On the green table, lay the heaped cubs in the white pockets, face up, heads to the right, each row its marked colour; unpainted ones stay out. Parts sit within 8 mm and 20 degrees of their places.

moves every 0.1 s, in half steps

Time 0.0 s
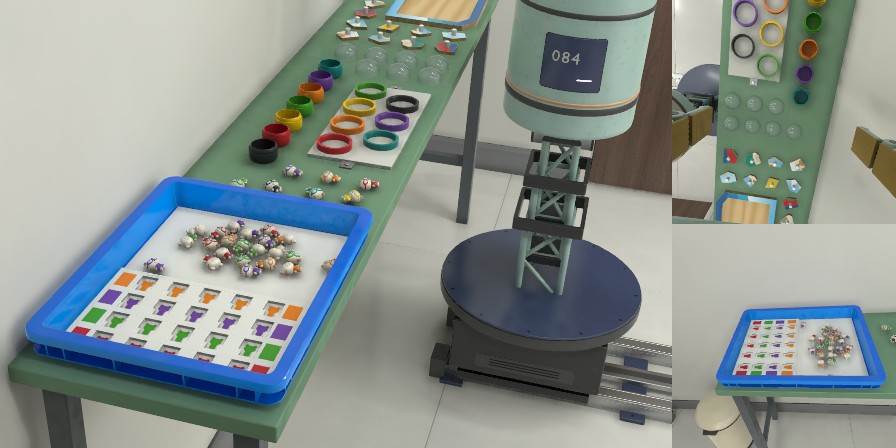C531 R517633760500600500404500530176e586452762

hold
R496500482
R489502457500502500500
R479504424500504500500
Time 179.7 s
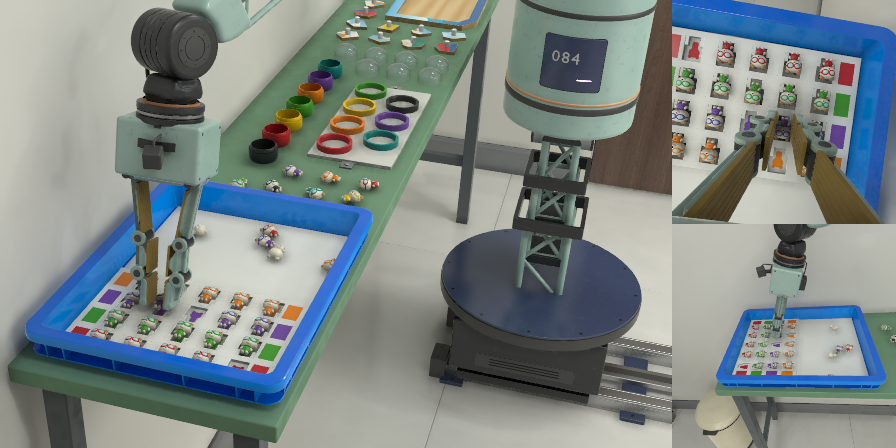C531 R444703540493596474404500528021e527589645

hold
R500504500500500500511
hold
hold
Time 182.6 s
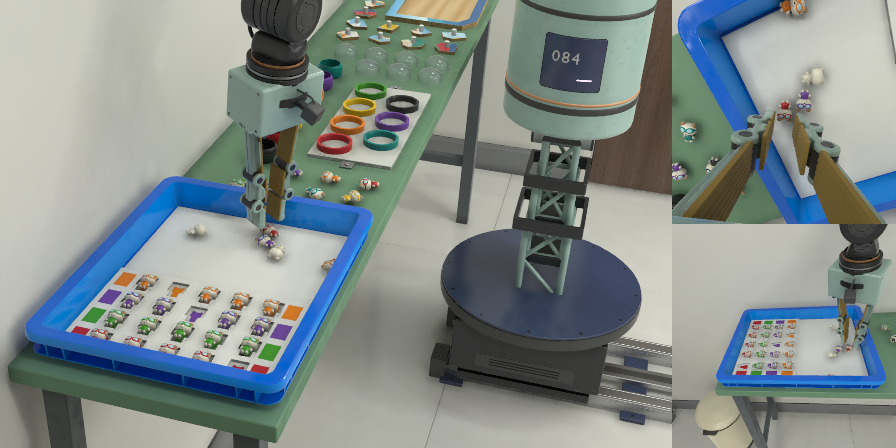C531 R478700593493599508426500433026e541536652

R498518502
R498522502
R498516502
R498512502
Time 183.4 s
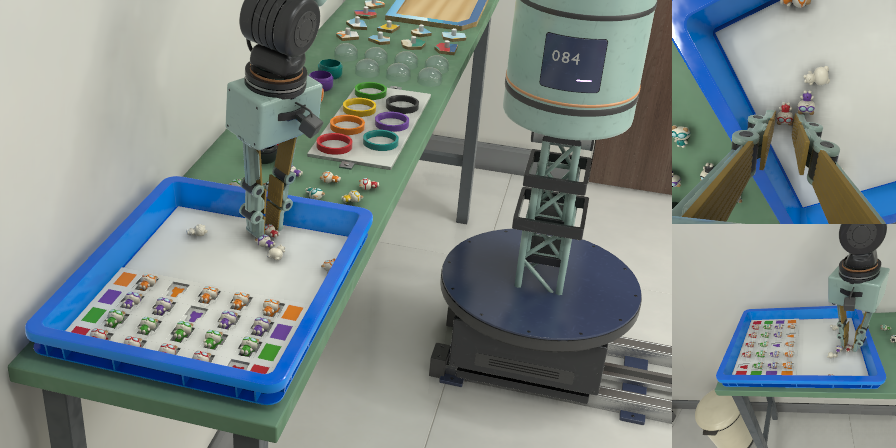C531 R478705594493599508426500433025e540540652

hold
hold
R500498500
R500482500
R498464498500504500500
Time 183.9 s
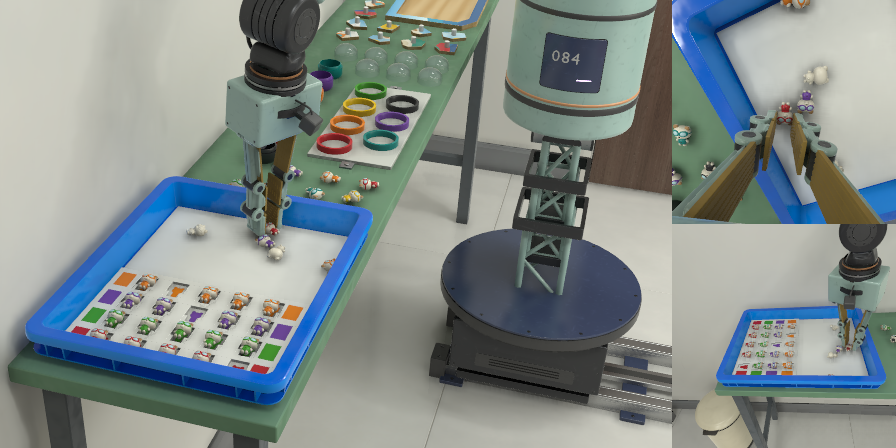C531 R478704594493599508426500433021e540539652

R478454486500526500500
R457460475500548498500
R439486465500566498500
R435508463500570500500
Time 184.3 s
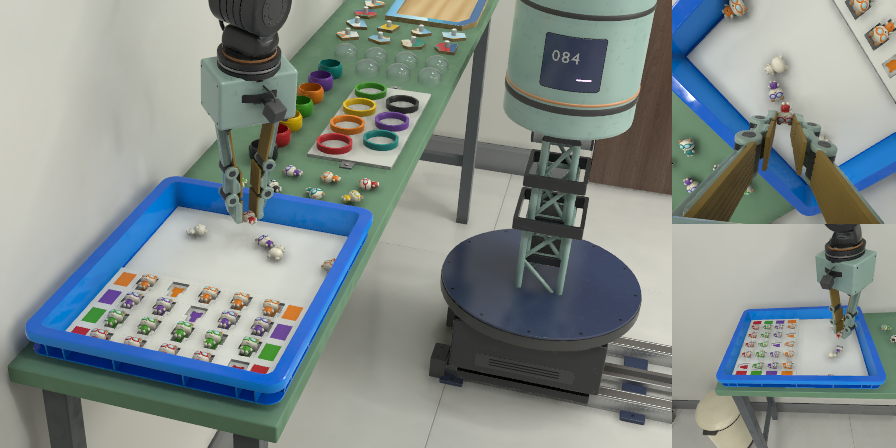C531 R469696588497599510407501463021e537542652

R455536473500550500500
R479548488500524502500
R496540498
R500526498
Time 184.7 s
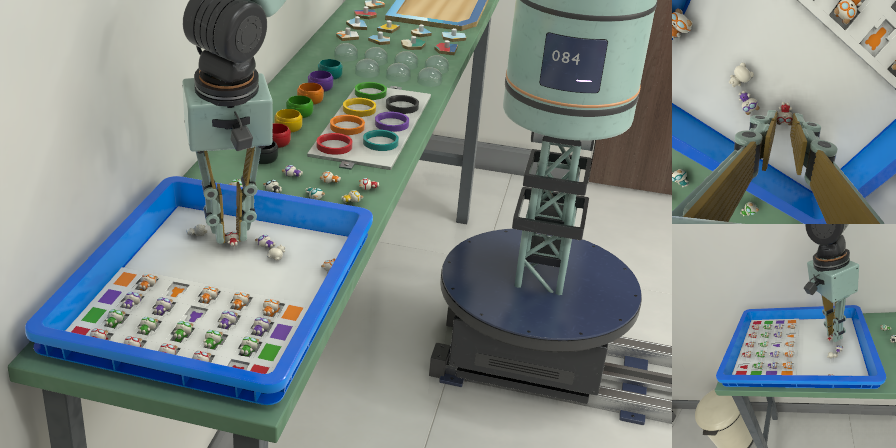C531 R464704586499599511402501479021e533556650

R500514500
R500504500498500500510
hold
R498500502
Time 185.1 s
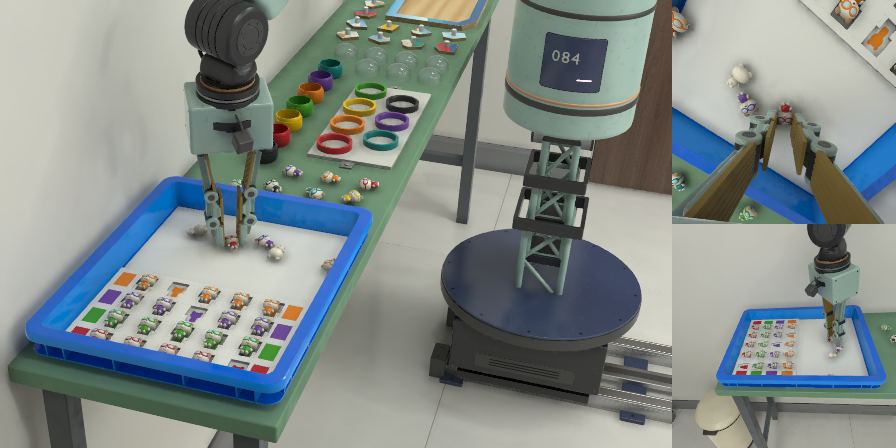C531 R464705586498599510402500479024e533556650

hold
hold
hold
R500498500
R500480500
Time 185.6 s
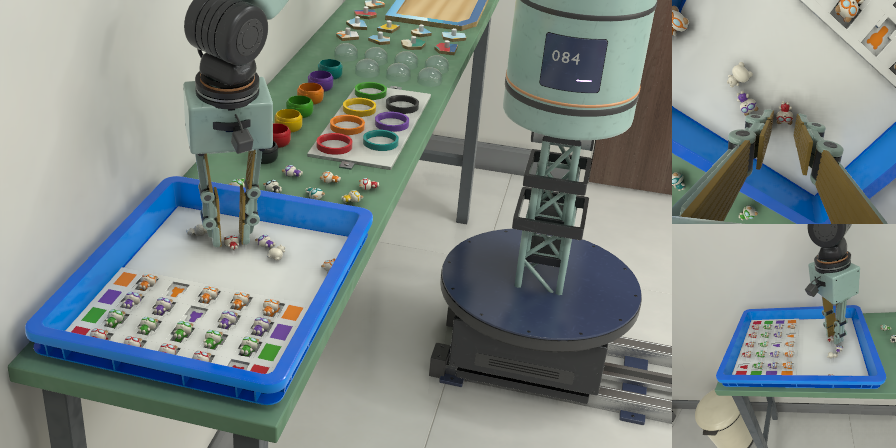C531 R464705586498599510402500479031e533556650

R502462498496498498500
R503464494477492495500
R503482490458488489500
R499496492456488487500
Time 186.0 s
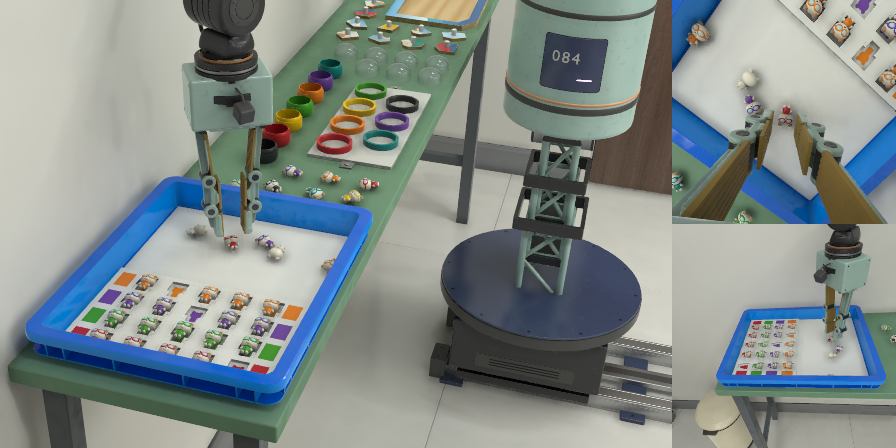C531 R465699584502600493404500473031e532546656

R497502492465492490500
R500506496479496492500
hold
hold
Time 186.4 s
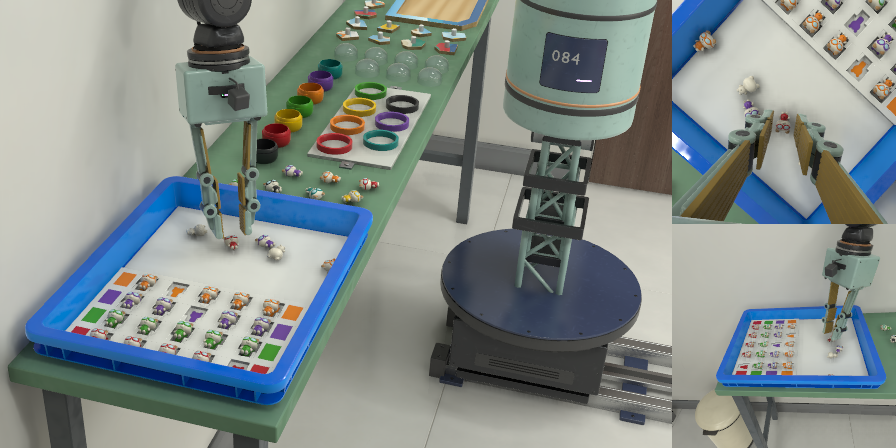C531 R465700584506598481405500470031e527543662

hold
R500502500494500499500
R500506500488500497500
R500512500485500496500
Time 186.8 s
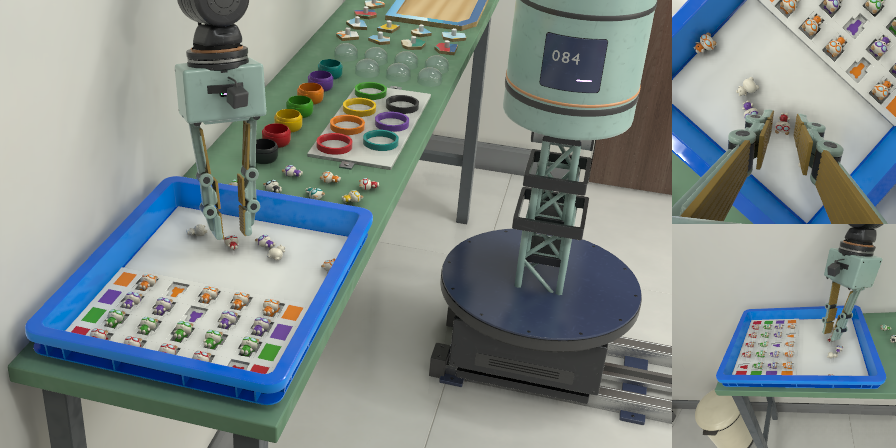C531 R465700584507597476404500470031e526542664

R500518498485500496500
R502522496
R502518498496500498500
R502510496
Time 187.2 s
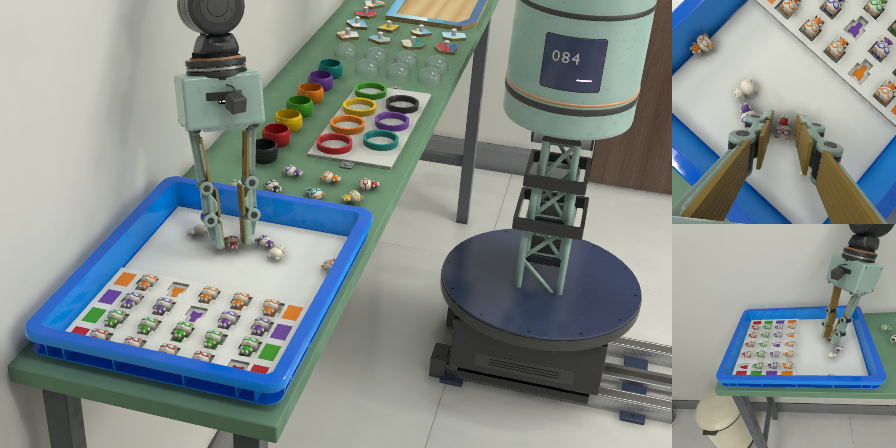C531 R465704583509595471405500470031e524544665

R500504500500500500488
hold
hold
hold
R500498500
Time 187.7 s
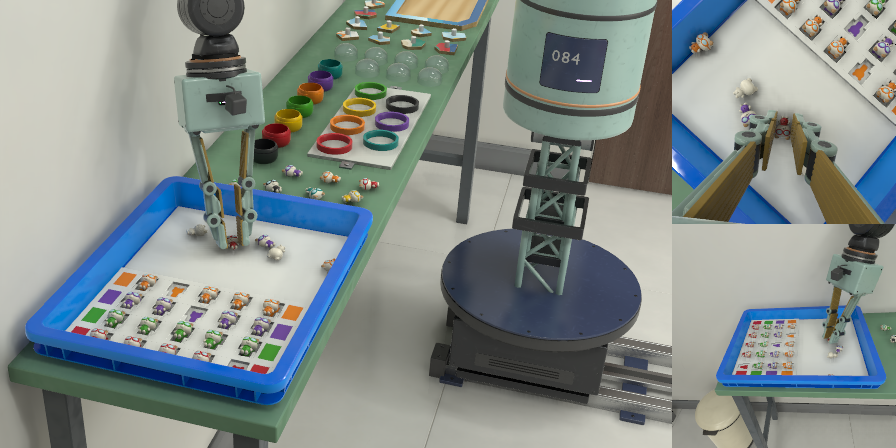C531 R465704583509595471405500470021e524545665

R500480500
R501460492500502500500
R504448461500508500500
R505454423500514500500
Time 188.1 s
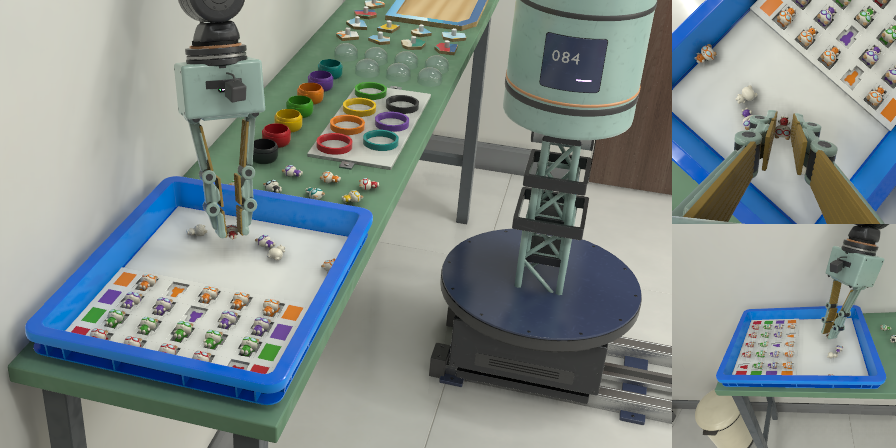C531 R465699582509595470404500472021e526541665

R510472392500522500500
R512484378498526502500
R513492374496530502500
R511498374494532503500
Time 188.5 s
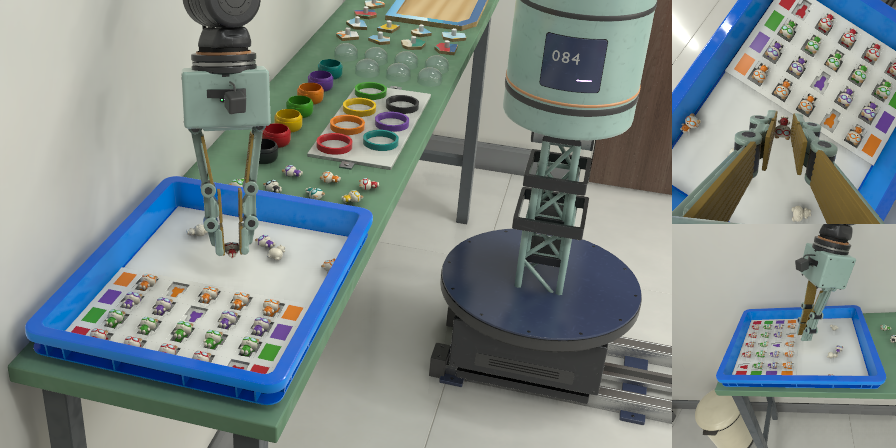C531 R467693557503595470401500490021e533547654

R511502372494534503500
R513506372492534503500
R511508372490532503500
R512512376490530503500
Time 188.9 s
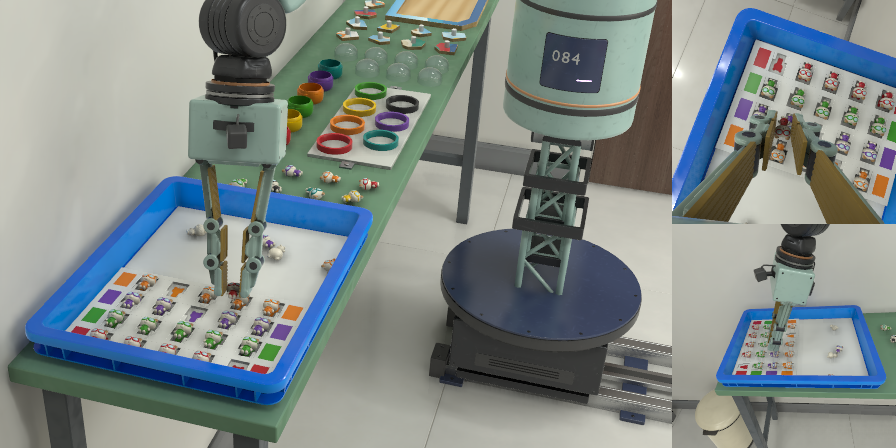C531 R470694531496595468401500513021e540562641

R510520382490526503500
R510524394490522503500
R505524419490514503500
R504522445492508503500
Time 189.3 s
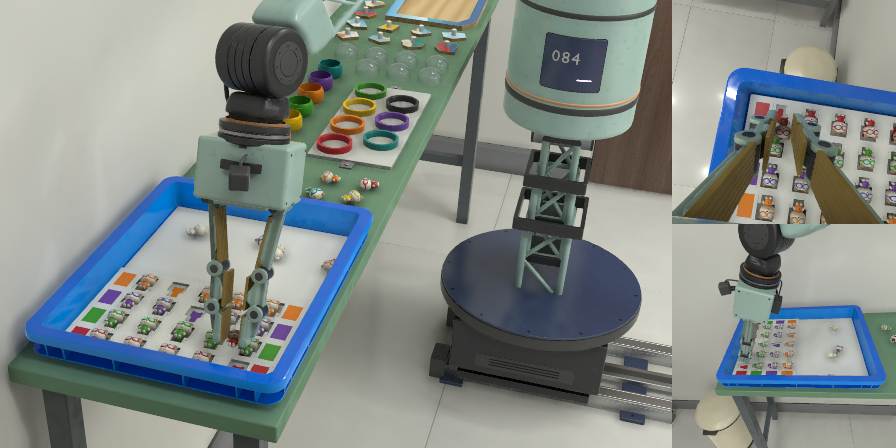C531 R472697512491594467404500528021e545584631

R501514472
hold
hold
hold
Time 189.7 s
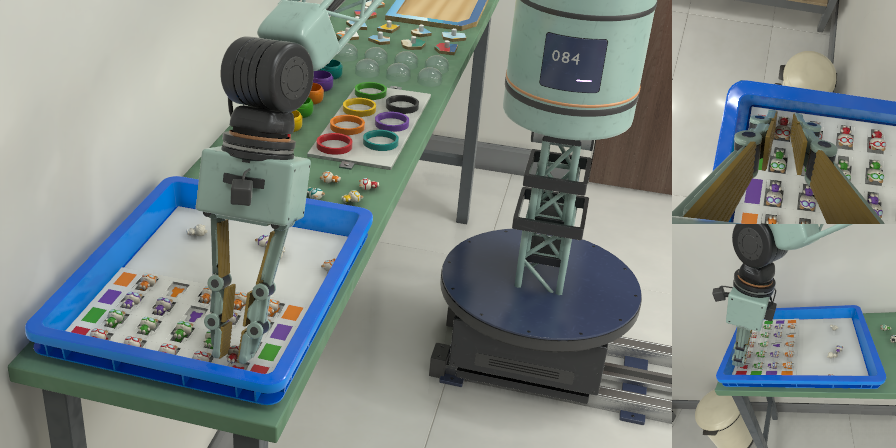C531 R472699507489593465404500530021e546588630

R498512498498502500500
R498522498
R498526498498502500500
R500520500
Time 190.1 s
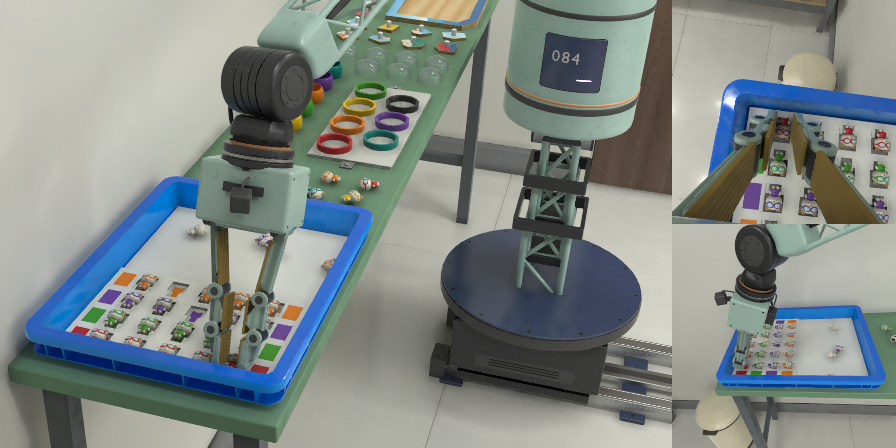C531 R472703507489593464405500531021e546589630

hold
R500504500500500500512
hold
hold
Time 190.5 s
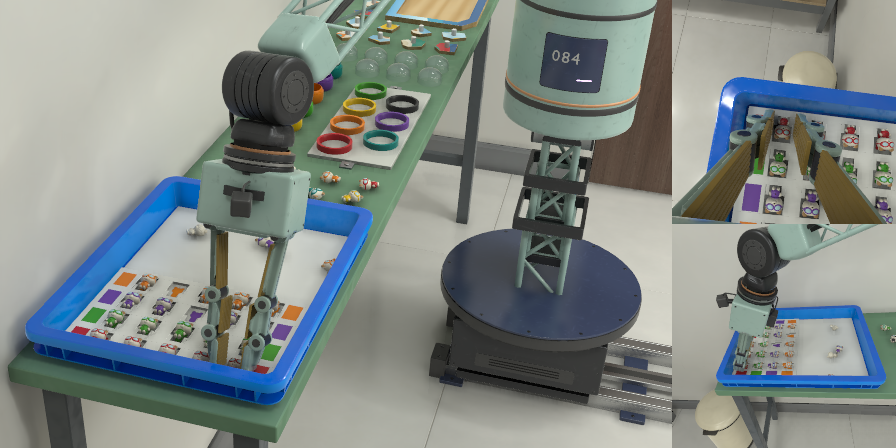C531 R472704507488592464405500531033e545589630

hold
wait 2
R500498500
R500480500
R501460506500496500500
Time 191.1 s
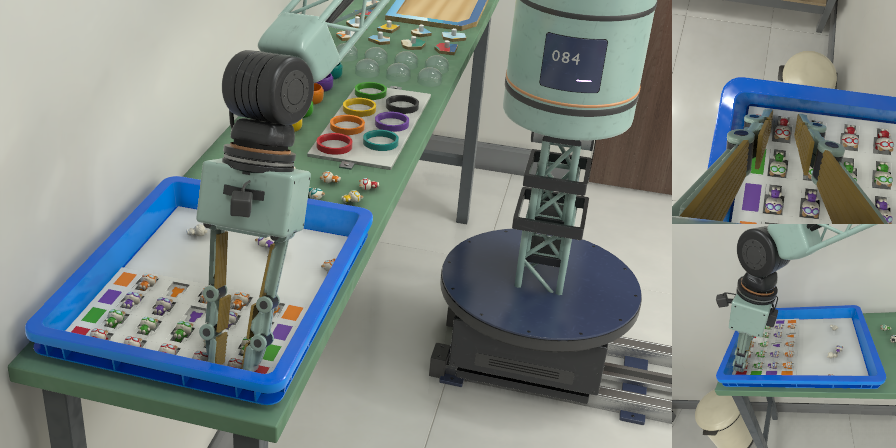C531 R472703507488592464405500531033e546588630

R502452538504486502500
R505462574508476503493
R508474604512464503500
R512482615514454502500
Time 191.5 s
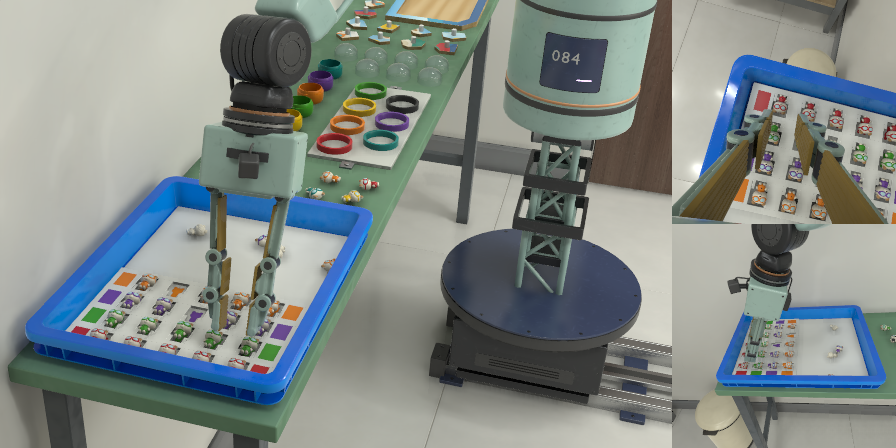C531 R473695520491593465401496516031e544568636

R510492622516446502500
R510496624516442500500
R510500622518440498500
R508502622518438498500
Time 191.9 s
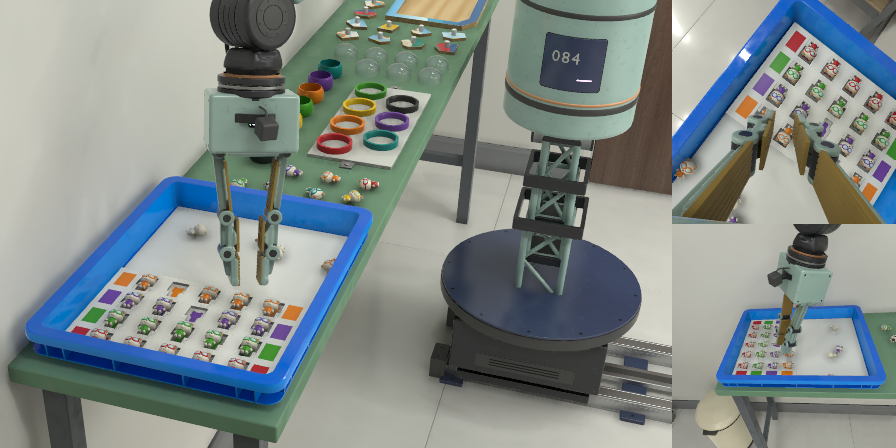C531 R474693541499595470402493481026e539551646

R510506622516438496500
R510510624511440495500
R510516622509446495500
R510522616509454495500
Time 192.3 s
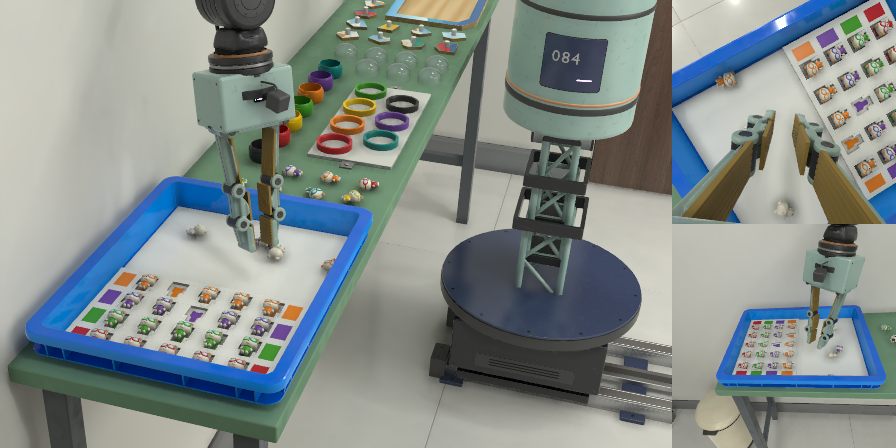C531 R476695570510597480421495439026e534543655

R509524592507466495500
R505522564507476495500
R504516532505488495500
R501508510
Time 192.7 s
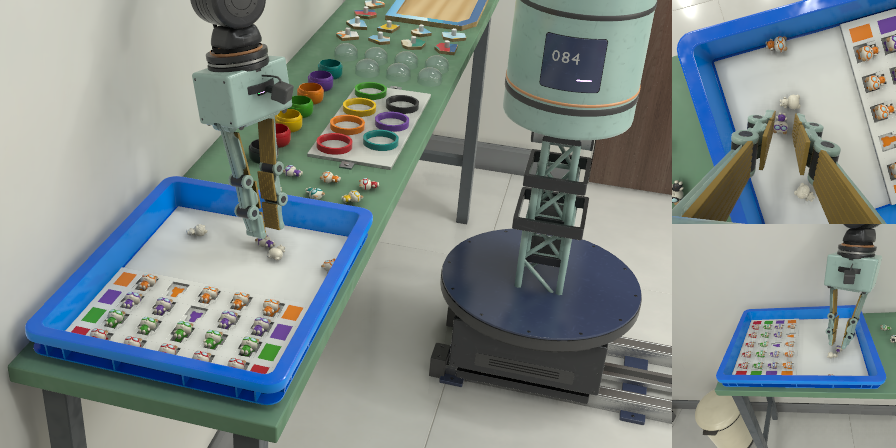C531 R477699584515598484433498426026e530541660

hold
hold
hold
hold
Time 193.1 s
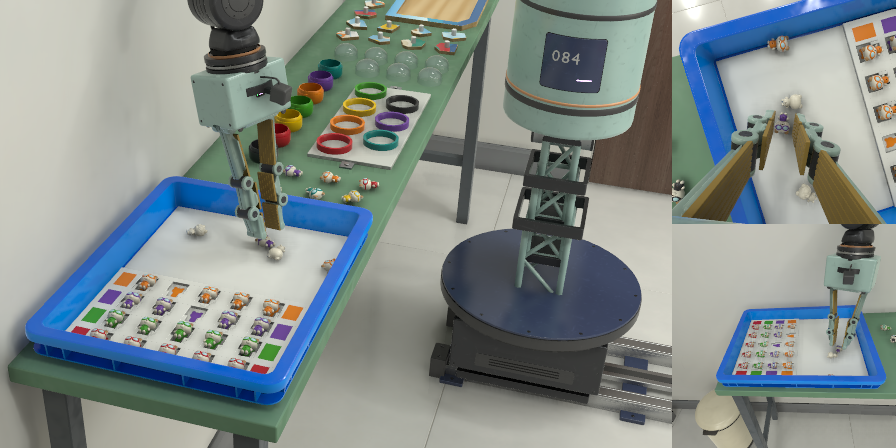C531 R478699584516598485433500425026e530542660

R502510500502498502500
R504518498
R504522498
R502516498
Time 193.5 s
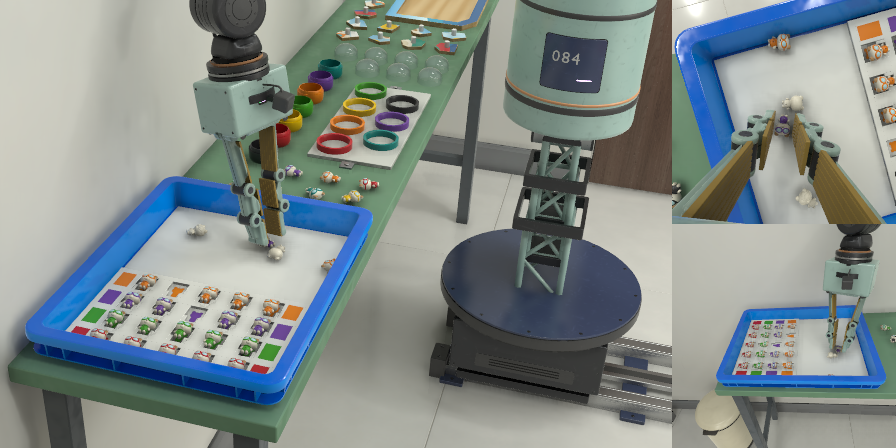C531 R478702584516598486434500425026e530544659

R502514498
R502514498
hold
R500502500500500500492
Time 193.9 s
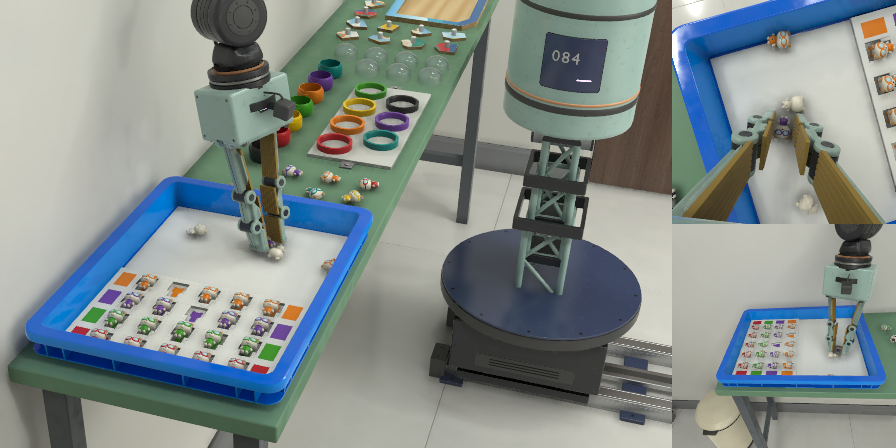C531 R478705583516598486434500425026e530546658

hold
hold
hold
R500496500
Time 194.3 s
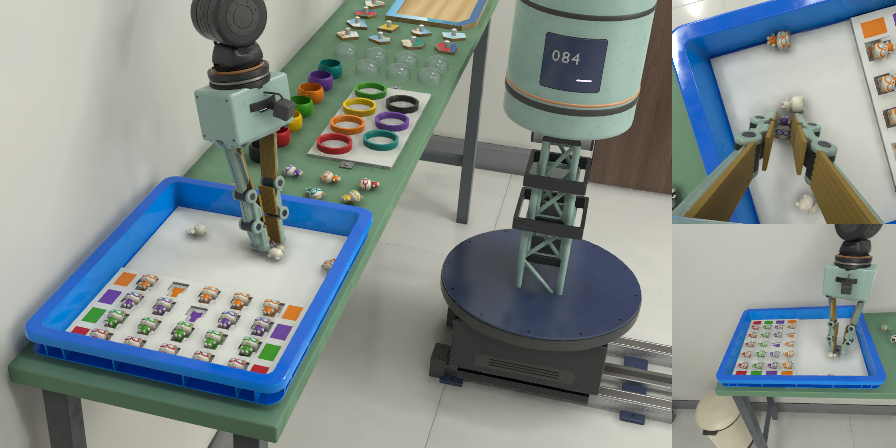C531 R478705583516598486434500425021e530546658

R500482500
R498462496500504500500
R487450473502516502500
R473450445504534502500
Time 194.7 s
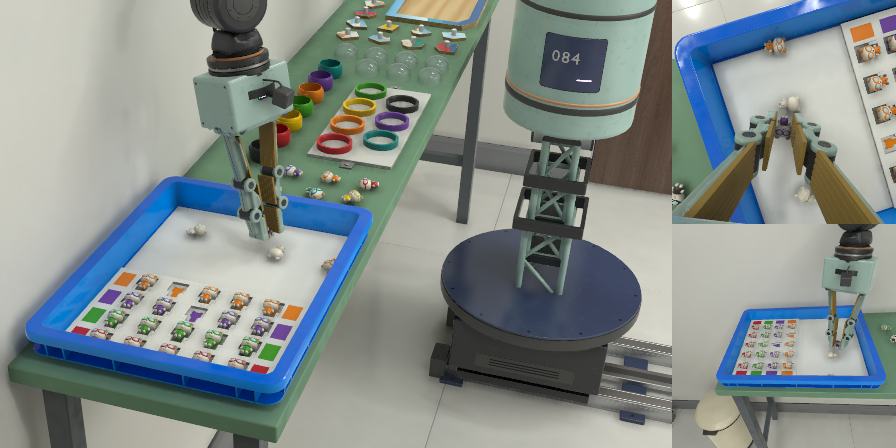C531 R477698582515598486431500428021e531542658

R462466420504550502500
R455482409504562502500
R455496405502570502500
R455504405500572504500
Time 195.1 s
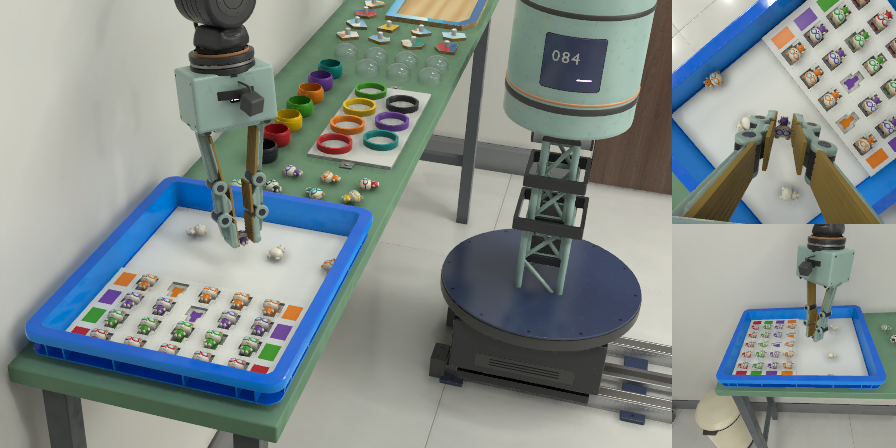C531 R469693564509599485408503462021e532552652

R455508405496572504500
R454512403495570505500
R455520409493564505500
R458524416493554505500
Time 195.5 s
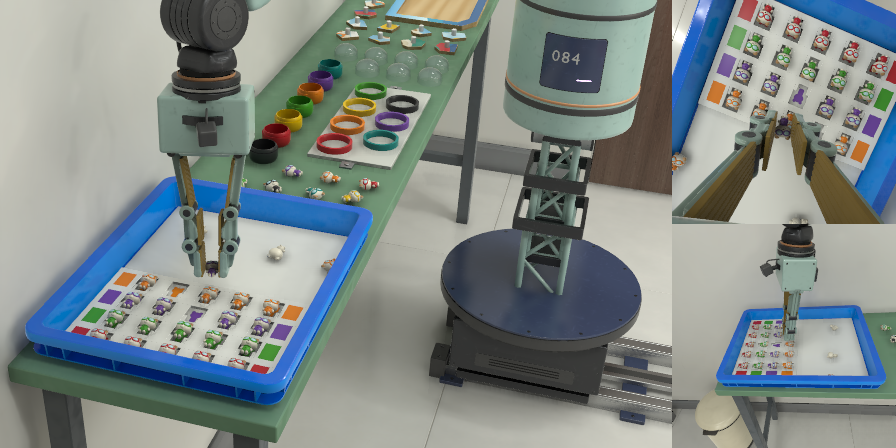C531 R460695546500599484401501510021e533572643

R470528435493538505500
R479528456493524505500
R487516477
R493506491494504503500
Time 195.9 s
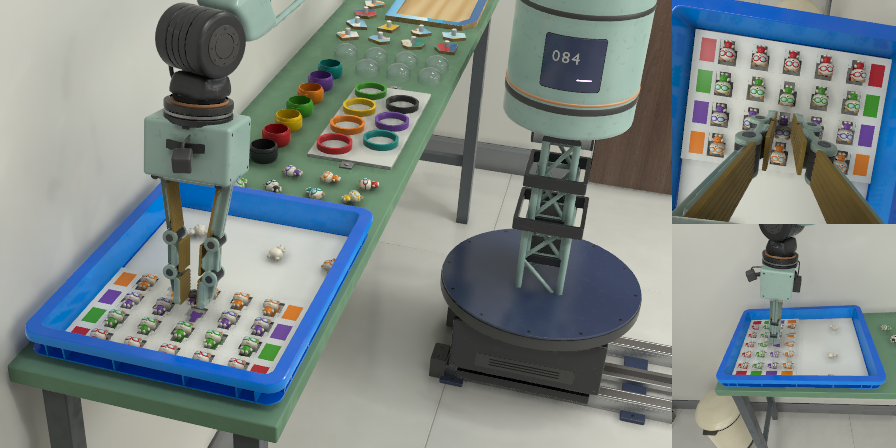C531 R456699536495598482404501529021e534588640

hold
hold
R500512500498500502500
R500522500498502502500
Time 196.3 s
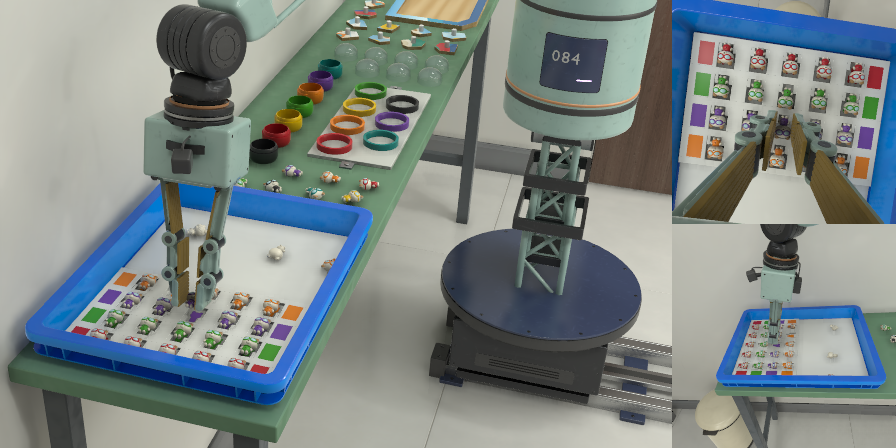C531 R455700536494598480404500530021e534586640

R500524500
R500520500
hold
R500504498500500500512
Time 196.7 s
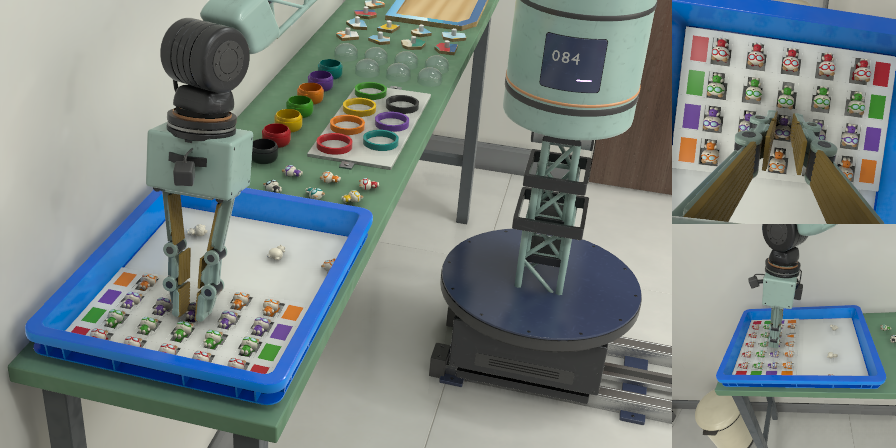C531 R455704536493598480405500530021e534587640

hold
hold
hold
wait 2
R500498500
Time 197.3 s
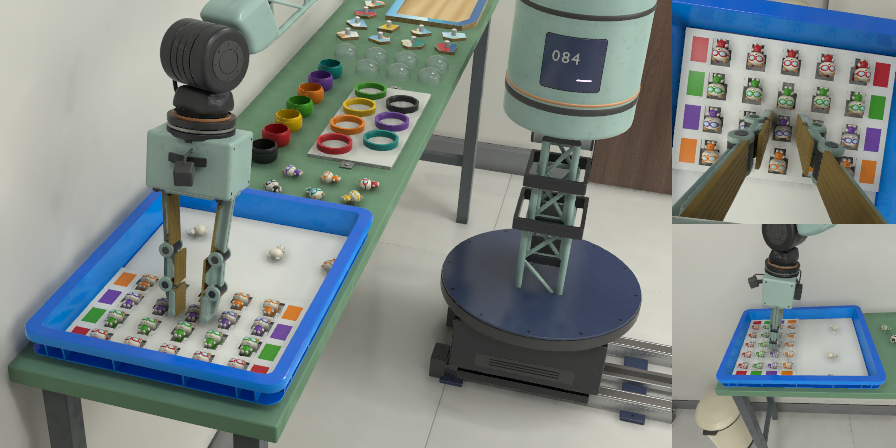C531 R455704536493598480405500530033e534587640

R500480500
R504460504500506500500
R528452519502524498500
R554462534507544493493
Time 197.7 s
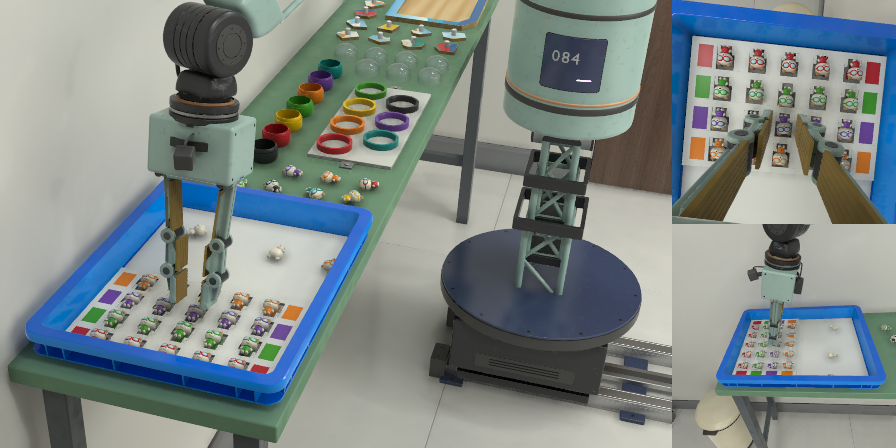C531 R456699536493598480406500534033e535578640

R569474542509558493500
R572482544511566493500
R572490544513568492500
R567494542513570494500
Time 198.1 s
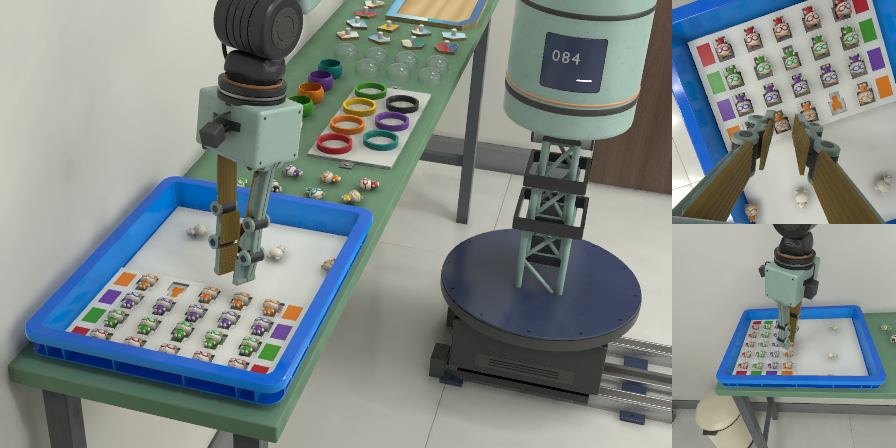C531 R470694545490599487428502569026e544557640

R565498541514570496500
R565498541512570499500
R565500539512570499500
R567502540512570501500
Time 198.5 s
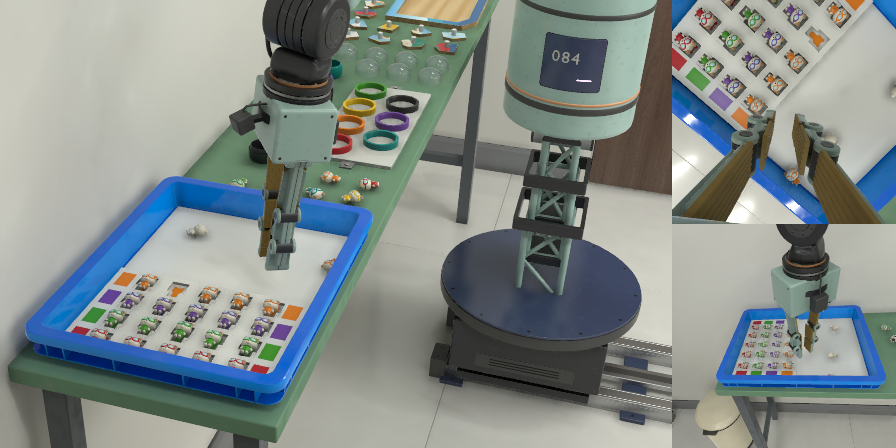C531 R485693554488599499476498597026e552548638

R570504544510570503500
R574502546511566505500
R565502541509554505500
R552504530508538503500
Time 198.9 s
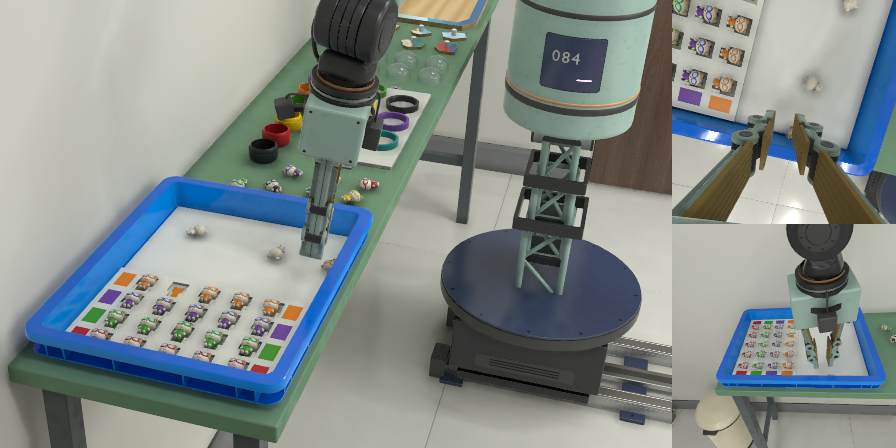C531 R497694562487599509517494598026e560540637

R531504521506522499500
R511502509
hold
hold
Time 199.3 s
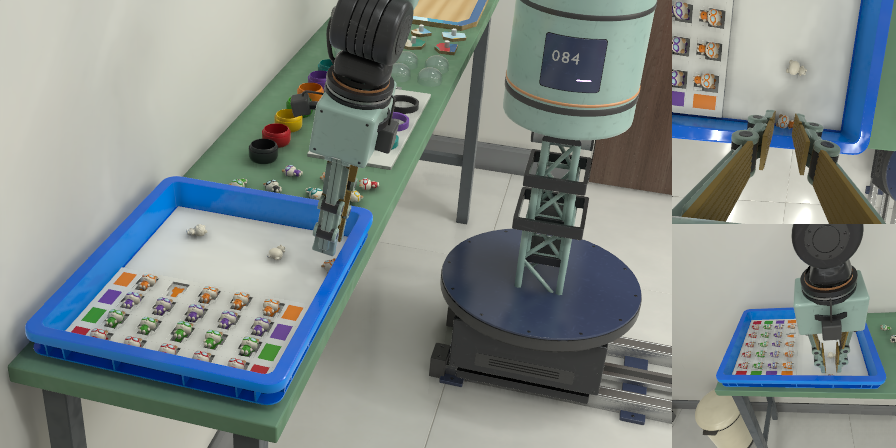C531 R503694566487598513531492595026e562540636

R500502498502500500474
hold
hold
hold
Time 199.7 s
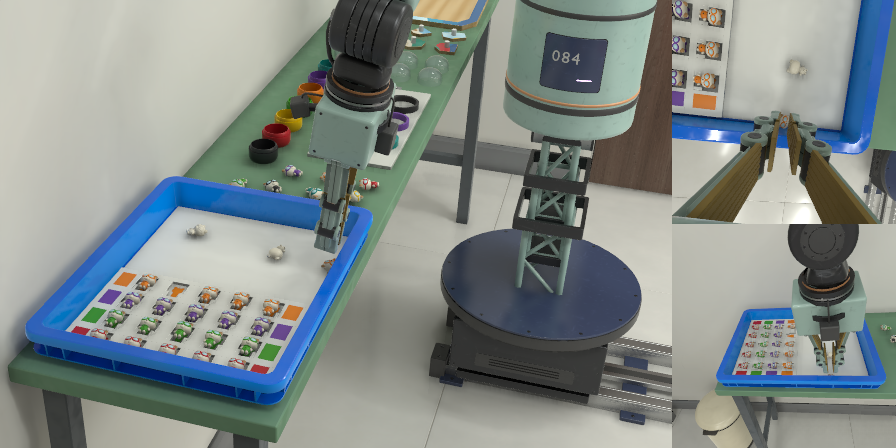C531 R503694566487598514531491595012e562541636

hold
hold
hold
R498512504
